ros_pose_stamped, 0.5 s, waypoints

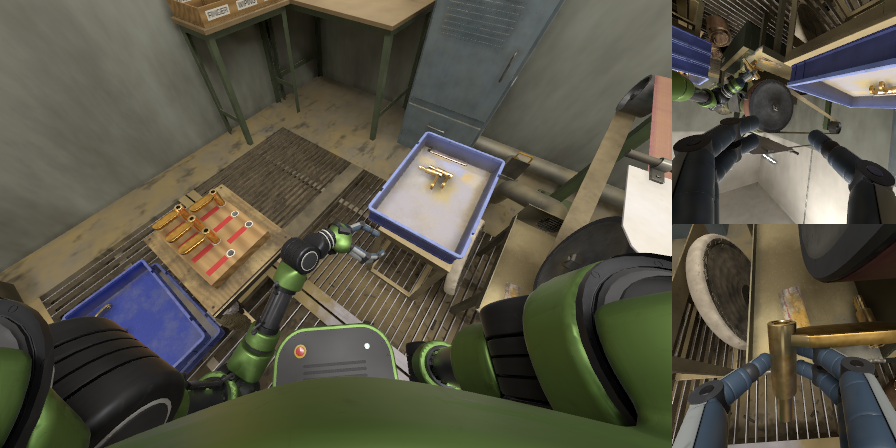R 196 -614 468, 47 -44 -76, -66 -75 4, 21, tips 0 -20 144, 12 19 146, -12 17 146. L 391 -146 693, -5 -93 -35, 100 -5 -3, 52, tips 0 35 146, 12 -34 146, -12 -34 147. Base. Head -4 58. Camera 100 -7 1284, 53 -4 -85, -7 -100 0
right_pose: {position: {x: 0.1964, y: -0.6143, z: 0.4678}, orientation: {x: 0.882, y: -0.323, z: 0.316, w: 0.136}}
right_gripper: {position: 0.0211}
right_thumb: {thumb_x: 0.0000, thumb_y: -0.0202, thumb_z: 0.1445}
right_index: {index_x: 0.0115, index_y: 0.0187, index_z: 0.1463}
right_middle: {middle_x: -0.0115, middle_y: 0.0174, middle_z: 0.1459}
left_pose: {position: {x: 0.3909, y: -0.1460, z: 0.6929}, orientation: {x: 0.588, y: 0.575, z: -0.421, w: 0.383}}
left_gripper: {position: 0.0515}
left_thumb: {thumb_x: 0.0000, thumb_y: 0.0348, thumb_z: 0.1455}
left_index: {index_x: 0.0115, index_y: -0.0337, index_z: 0.1463}
left_middle: {middle_x: -0.0115, middle_y: -0.0339, middle_z: 0.1468}
base: {forward: 0.0000, left: 0.0000, turn_left: 0.000}
head: {pan: -0.070, tilt: 1.012}

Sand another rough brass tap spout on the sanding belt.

right_pose: {position: {x: 0.1814, y: -0.6340, z: 0.4709}, orientation: {x: 0.882, y: -0.323, z: 0.313, w: 0.139}}
right_gripper: {position: 0.0060}
right_thumb: {thumb_x: 0.0000, thumb_y: -0.0067, thumb_z: 0.1401}
right_index: {index_x: 0.0115, index_y: 0.0058, index_z: 0.1414}
right_middle: {middle_x: -0.0115, middle_y: 0.0058, middle_z: 0.1421}
left_pose: {position: {x: 0.3908, y: -0.1453, z: 0.6927}, orientation: {x: 0.588, y: 0.575, z: -0.421, w: 0.383}}
left_gripper: {position: 0.0518}
left_thumb: {thumb_x: 0.0000, thumb_y: 0.0351, thumb_z: 0.1455}
left_index: {index_x: 0.0115, index_y: -0.0338, index_z: 0.1462}
left_middle: {middle_x: -0.0115, middle_y: -0.0341, middle_z: 0.1468}
base: {forward: 0.0001, left: 0.0000, turn_left: -0.001}
head: {pan: -0.086, tilt: 1.008}
